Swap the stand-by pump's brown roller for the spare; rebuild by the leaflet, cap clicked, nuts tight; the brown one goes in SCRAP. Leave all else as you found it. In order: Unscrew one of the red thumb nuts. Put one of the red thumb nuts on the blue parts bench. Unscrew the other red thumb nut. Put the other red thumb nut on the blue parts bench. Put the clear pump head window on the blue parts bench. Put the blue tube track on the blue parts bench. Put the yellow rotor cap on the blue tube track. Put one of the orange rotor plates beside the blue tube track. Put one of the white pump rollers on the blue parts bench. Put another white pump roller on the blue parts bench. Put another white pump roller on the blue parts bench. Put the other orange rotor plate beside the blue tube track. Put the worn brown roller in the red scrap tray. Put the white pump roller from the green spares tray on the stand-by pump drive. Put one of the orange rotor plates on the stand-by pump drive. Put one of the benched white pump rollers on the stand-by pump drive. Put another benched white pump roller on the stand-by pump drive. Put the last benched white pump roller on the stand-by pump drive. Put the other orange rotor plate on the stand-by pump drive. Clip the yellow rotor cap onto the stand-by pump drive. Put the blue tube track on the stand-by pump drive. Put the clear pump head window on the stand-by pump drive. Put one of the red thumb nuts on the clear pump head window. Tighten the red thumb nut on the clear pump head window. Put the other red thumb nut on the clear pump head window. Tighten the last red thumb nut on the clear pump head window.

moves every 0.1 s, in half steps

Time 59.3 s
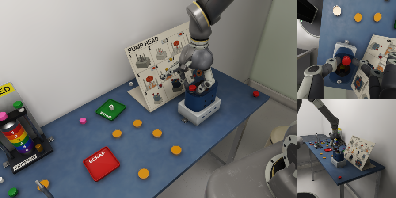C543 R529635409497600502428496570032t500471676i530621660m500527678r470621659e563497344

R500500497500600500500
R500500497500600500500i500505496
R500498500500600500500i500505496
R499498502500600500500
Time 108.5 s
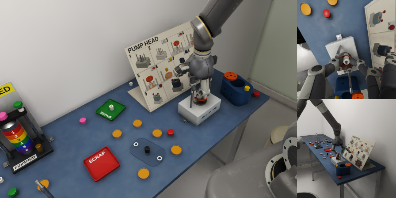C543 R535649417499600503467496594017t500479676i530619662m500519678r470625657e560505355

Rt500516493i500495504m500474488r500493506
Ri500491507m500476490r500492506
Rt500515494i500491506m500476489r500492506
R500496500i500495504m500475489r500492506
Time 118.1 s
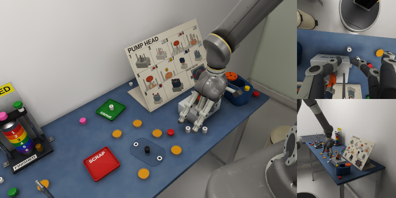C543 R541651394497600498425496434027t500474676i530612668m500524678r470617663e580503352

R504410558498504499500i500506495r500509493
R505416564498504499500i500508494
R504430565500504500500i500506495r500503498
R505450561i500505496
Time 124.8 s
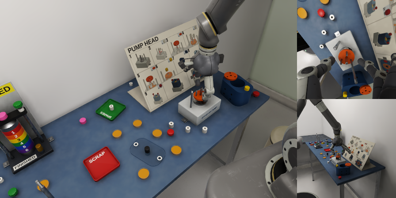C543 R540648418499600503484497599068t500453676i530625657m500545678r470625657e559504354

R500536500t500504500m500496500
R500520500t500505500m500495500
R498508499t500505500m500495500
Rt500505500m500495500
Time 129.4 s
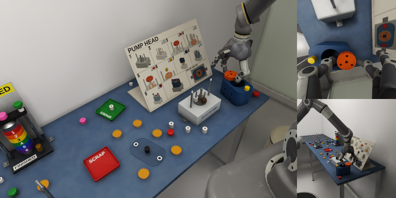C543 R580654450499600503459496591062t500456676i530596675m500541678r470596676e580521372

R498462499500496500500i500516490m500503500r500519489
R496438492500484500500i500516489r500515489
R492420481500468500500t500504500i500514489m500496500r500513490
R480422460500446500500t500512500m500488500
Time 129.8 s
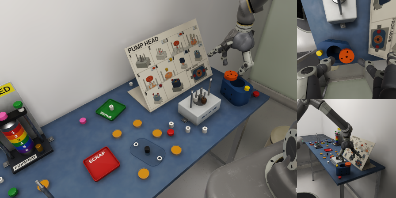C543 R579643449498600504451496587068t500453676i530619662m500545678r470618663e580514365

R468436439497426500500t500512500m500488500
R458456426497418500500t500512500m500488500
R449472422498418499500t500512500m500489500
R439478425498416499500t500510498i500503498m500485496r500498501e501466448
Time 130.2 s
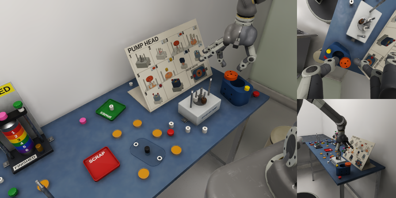C543 R570630433497600502409496541039t500468676i530620661m500530678r470625657e580503352

R430480430497416500500t500502500i500504496m500497500r500499500
R423482440497418500500t500507498i500503497m500491497r500499500
R417488451497418500500t500518494i500497502m500475490r500495504
R418508459497420500500t500503499i500501499m500496499r500501500
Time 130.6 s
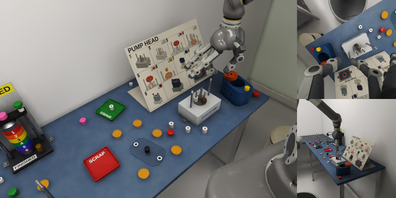C543 R554626420497600500403497478014t500477674i530623659m500515674r470622659e579498344

R430532467499428502500t500496502i500502498m500510504r500502498
R453556480499446502500
R476570489499464502500
R491570496499482502500r500505496
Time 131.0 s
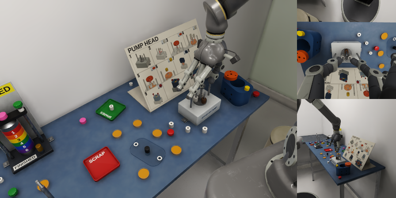C543 R543637414498600498421497439026t500474675i530624657m500523678r470620661e578502350

R498564499r500505496
R498562499
R500560500
R500546500
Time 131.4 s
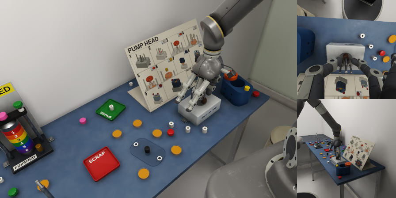C543 R543651414497600497423496437027t500474676i530625657m500524678r470624657e578509359

R502532501t500504500m500496500
R500516500
R500506500t500504500m500496500
Rt500504500m500496500
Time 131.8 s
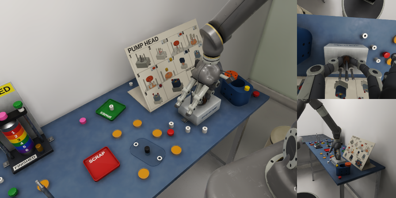C543 R543656414497600497422496437021t500477676i530625657m500521678r470625657e578511362

Rt500503499i500499501m500494498
Rt500515494i500496504m500477490r500497503
R500500500t500525488i500493506m500463480r500493506
Rt500529486i500492506m500460477r500492506
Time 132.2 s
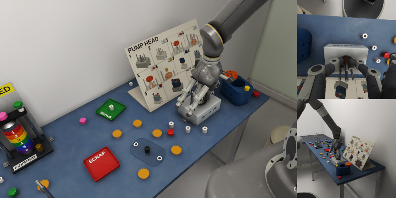C543 R543656414497600497422496437013t500480675i530623659m500517677r470623658e578511362

Ri500492506r500492506
R500496500t500526487i500492506r500492506
R500480500t500525488i500492505m500461479r500492505
R500462500i500492505m500462479r500492505
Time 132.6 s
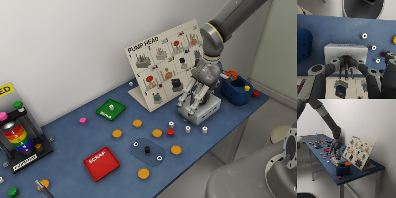C543 R543654414497600497422496437012t500481674i530611667m500516676r470611667e578510361

R500444500t500524488i500492505m500463479r500492505
R498432499t500524489i500492505m500463480r500492505
R498426499i500492505m500464480r500492505
R491424496500500500500t500523489i500492504r500493503
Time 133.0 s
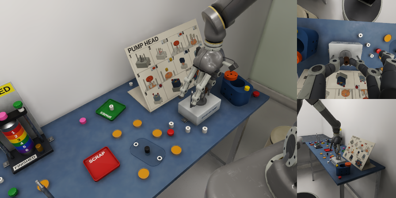C543 R543640414497600498422496437012t500481674i530601673m500517677r470602673e578503352

R469434484m500464481
R446450469
R425474459i500498501r500497501
R415496454
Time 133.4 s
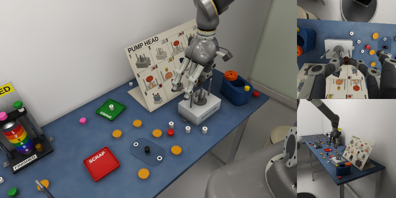C543 R532629408497600498422497437012t500481674i530596676m500517677r470596675e573497343

R413512450
R413520450
R413524450
R411526451
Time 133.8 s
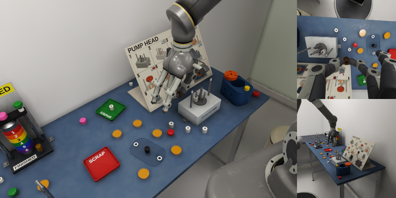C543 R515632398498600498422497437012t500481674i530595676m500517677r470595676e565498345

R413526450
R413526450
R414524451
R413524453
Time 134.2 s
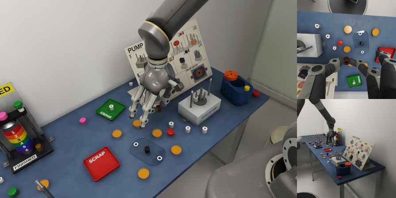C543 R493639385498600498422497437012t500481674i530595676m500517677r470595676e554501348

R413524453500508500500
R413524450499520502500
R413524450500534503500
R413524453500542503500
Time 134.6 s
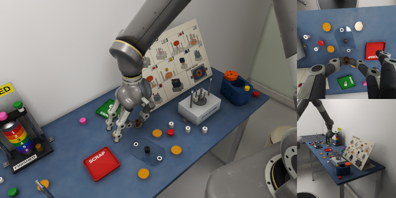C543 R474644374497600498414497450012t500481674i530595676m500517677r470595676e540505350

R414526451500546503500
R414528451500548503500
R416530452500546503500e430528490
R417534453499546502500
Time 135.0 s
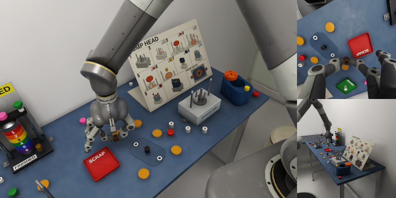C543 R457650364496600499402496479012t500481674i530595676m500517677r470595676e524510347

R427546458499544502500
R436554462500538503500
R459552475502526501500
R483544490502512501500
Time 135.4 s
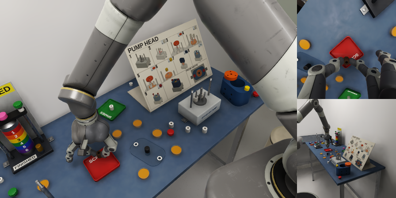C543 R441662355496600500401496511012t500481674i530595676m500517677r470595676e509519344

R496530499500504503500
R500516500
hold
hold
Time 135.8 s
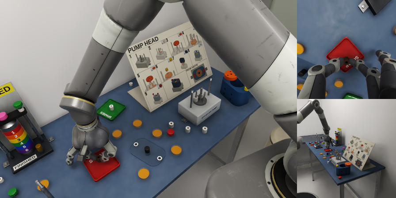C543 R440666354495600500401495513012t500481674i530595676m500517677r470595676e507521344

hold
hold
hold
R503508500
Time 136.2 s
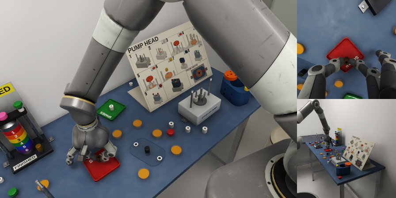C543 R440666354495600500401495513012t500481674i530595676m500517677r470595676e507521344

R503518500
R503522500
R502520501
R502516501
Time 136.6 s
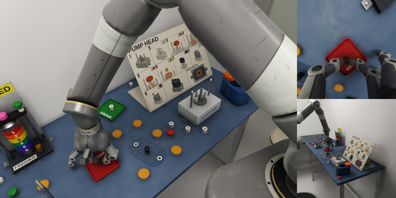C543 R441671354495600500401495513012t500481674i530595676m500517677r470595676e505524345

R502512501t500517493m500473487
R500508500t500506498m500490497
Rt500499500m500501500
Rt500498500m500502500
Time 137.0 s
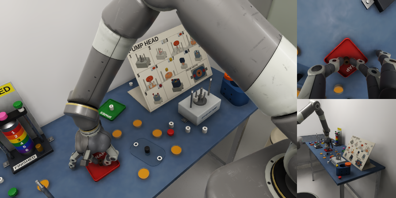C543 R441672354495600500401495513016t500480675i530595676m500519677r470595676e504525345

Rt500497500m500502500
Rt500497500m500502500
R500498500
R502480501t500498500
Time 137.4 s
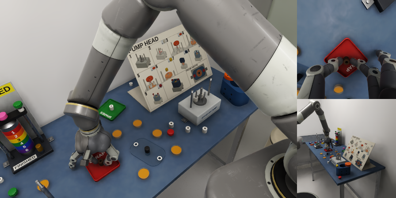C543 R441671354495600500401495513021t500477675i530595676m500521677r470595676e504525345

R502458501i500510495m500502500r500510495
R501432508t500498500i500517491m500503500r500520489
R500418523t500498501i500517490r500520489
R501426553t500498501i500516489r500518488
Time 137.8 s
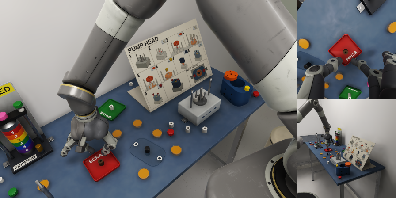C543 R441656358494600501401494513025t500475675i530612667m500523677r470615665e511517344

R503446580t500498501i500513490r500511491
R500474597i500510492r500507494
R501500603i500506495r500504496
R502514604m500501501r500503498
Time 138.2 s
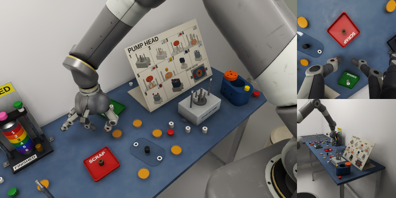C543 R441652379495600500401495513026t500474676i530623658m500524677r470623658e516519351

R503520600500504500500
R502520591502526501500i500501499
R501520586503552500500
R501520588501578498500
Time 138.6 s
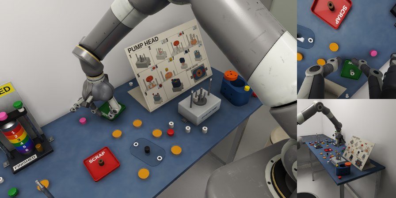C543 R441657400496600502409496540028t500474676i530624657m500525678r470625657e514528359

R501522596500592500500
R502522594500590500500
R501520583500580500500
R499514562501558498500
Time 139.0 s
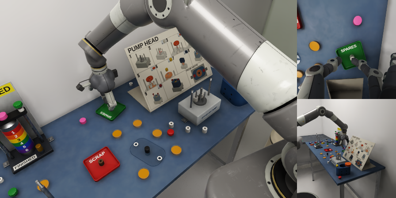C543 R441661418498600502447497585028t500474676i530625657m500525678r470625657e507540363

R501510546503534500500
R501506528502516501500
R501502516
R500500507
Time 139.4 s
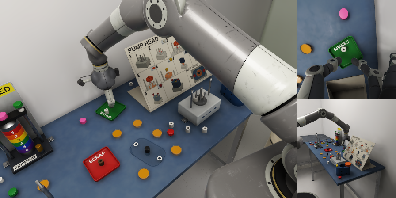C543 R441662424499600503462497592028t500474676i530623658m500525678r470625657e506545365

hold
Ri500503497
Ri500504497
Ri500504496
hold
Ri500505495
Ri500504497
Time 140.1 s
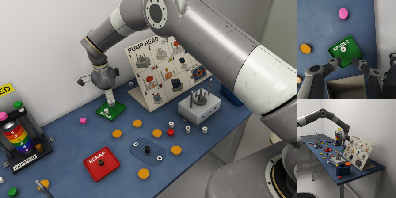C543 R441662425499600503462496592028t500474676i530622658m500525678r470625657e506545365

R499498502500498500500i500503498
R494494495500484500500i500504496
R485488486500468500500i500506494
R480494480500458500500i500507494
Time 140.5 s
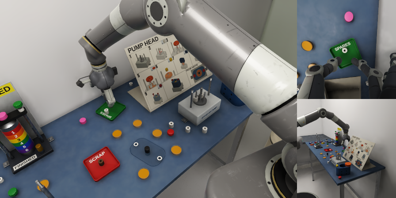C543 R439661423498600503448496585028t500474676i530624657m500525678r470625657e506544364

R478504479500456500500i500505496
R484508485500470500500i500503497
R490504490500486500500i500499501
R496502495i500497502
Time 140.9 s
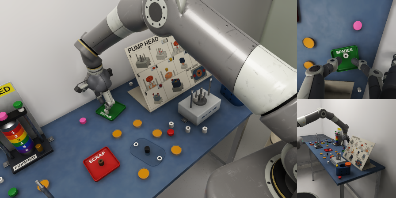C543 R436662420498600503433496574028t500474676i530628654m500525678r470625657e505545364

Ri500497503
R500500500
hold
Ri500499501
hold
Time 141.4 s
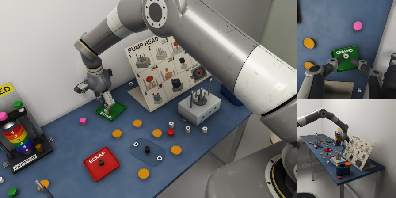C543 R436662420497600503433496574028t500474676i530625657m500525678r470625657e505545364

hold
R500506500500486500500
R500514500500472500500
R502528501500476500500
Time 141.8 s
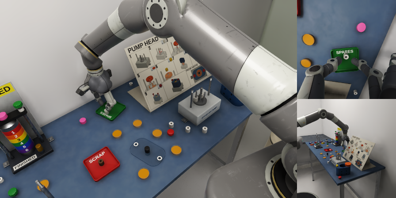C543 R436664420497600502425496566028t500474676i530625657m500525678r470625657e506546365

R502536501500484500500
R500534500
R500526500t500504500m500495500
R501516498t500505500m500494500
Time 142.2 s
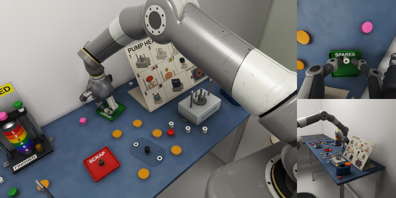C543 R436671420497600502421497561024t500475676i530625657m500523678r470624657e505551367

R500506500t500505500m500494500
Rt500501500m500498499
Rt500509497i500497502m500486495r500498501
Rt500517494i500494505m500475489r500495505
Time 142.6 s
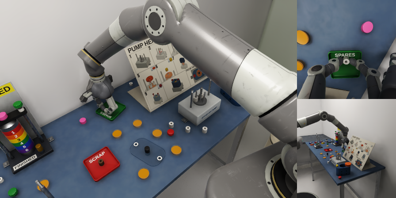C543 R436672420497600502421496561014t500479675i530623658m500517677r470623659e505551367

Rt500523490i500493506m500467483r500493506
Rt500521491i500492506m500469485r500492506
R501498498t500519492i500492506m500472487r500492506
R501482498t500517493i500492506m500474488r500492506
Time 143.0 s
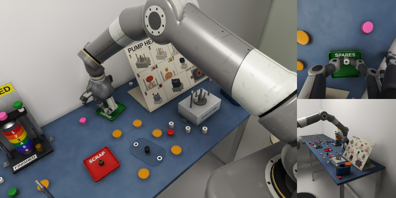C543 R436671420497600502421496561012t500481675i530614666m500516677r470614666e505551367

R508462493t500515494i500492505m500476489r500492505e516470499
R531450478i500492505m500477490r500492505
R555448459t500514494i500492505m500478490r500492505
R572452447t500514495i500492505m500478491r500492505
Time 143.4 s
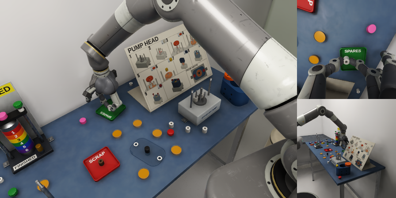C543 R444661413497600503421496561012t500481675i530604672m500517677r470604672e511538365

R580460440t500513495i500492504m500479491r500493504
R582466437i500495502r500496502
R582468437i500497501
R583468439498506499500i500497501m500480492r500498500
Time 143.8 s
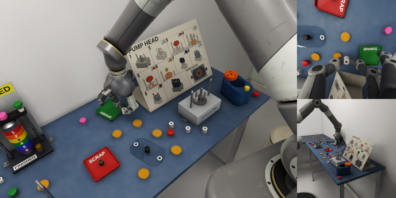C543 R460654402496600503421495561013t500481675i530597675m500517677r470599675e523519357

R583468442497514498500t500512495
R588468449497532498500m500481492r500497501
R593466459498550499500
R596464475498560499500
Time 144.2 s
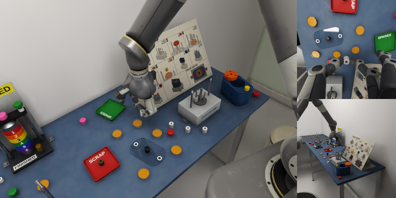C543 R483646390497600504442495581013t500481675i530595676m500517677r470595676e534505346

R598464489498562499500
R598466506498564499500
R597466520498566499500
R595466533498564499500
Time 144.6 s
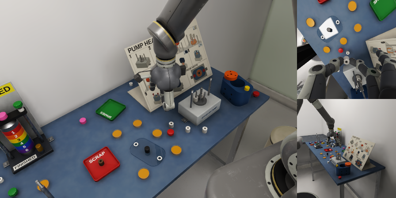C543 R504638392499600504488496599013t500481675i530595676m500517677r470595676e543496336

R592468544500564497500
R590470550501564498500
R589472551501564498500
R592476551501564498500
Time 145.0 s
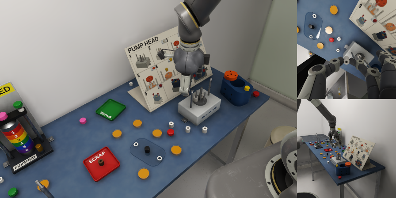C543 R525631403501600505537495593013t500481675i530595676m500517677r470595676e549494334

R589486551501562498500
R581510548500554500500
R570532540498544499500
R545546526500528497500
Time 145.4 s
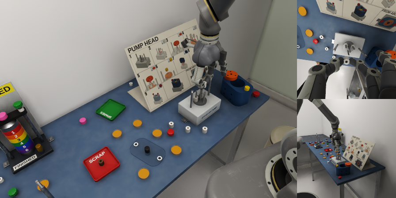C543 R541635413503600503569496572013t500481675i530595676m500517677r470595676e551496340

R519546512501514498500
R506534502
R500518500
R500506500
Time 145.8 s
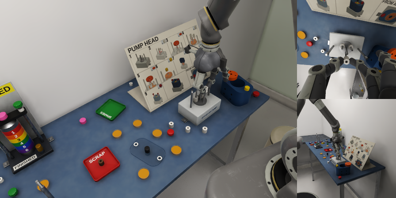C543 R543641414504600503572495569013t500481675i530595676m500517677r470595676e549500345

hold
hold
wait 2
R500502500
R498506499
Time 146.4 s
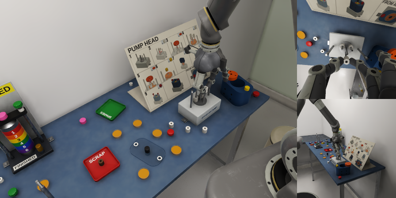C543 R543642414504600503572495570013t500481675i530595676m500517677r470595676e549500345

R498512499
R500514500
R500510500
hold
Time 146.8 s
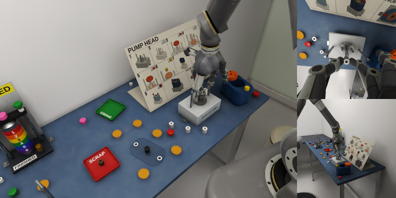C543 R543644414504600503572495570013t500481675i530595676m500517677r470595676e549501347

hold
hold
R500516500
R500532500
R500544500
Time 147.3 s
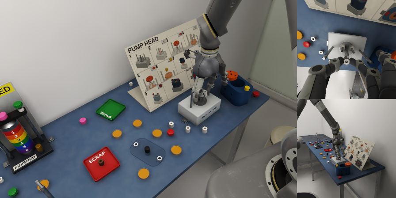C543 R543647414504600503572495570013t500481675i530595676m500517678r470595676e548502349

R500546500
R500536500
R500524500t500509497m500485494
R500512500t500503499m500495498
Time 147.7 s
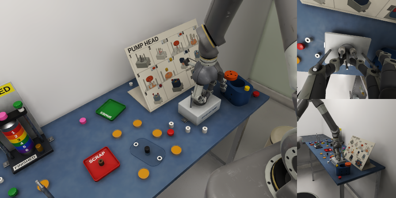C543 R543655414504600503572495570013t500481675i530595676m500517678r470595676e547506354

R500506500t500499500m500501500
Rt500498500m500502500
Rt500497500m500503500
Rt500496500m500503500
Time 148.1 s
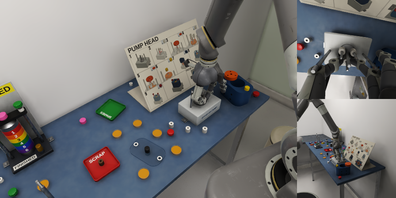C543 R543656414504600503572495570018t500478675i530595676m500520678r470595676e547506355

R500498500t500494500i500514493m500505500r500514492
R500480500t500494500i500520489m500506500r500517491
R500460500t500497500i500519488r500517490
R500442500i500515489m500504500r500515490
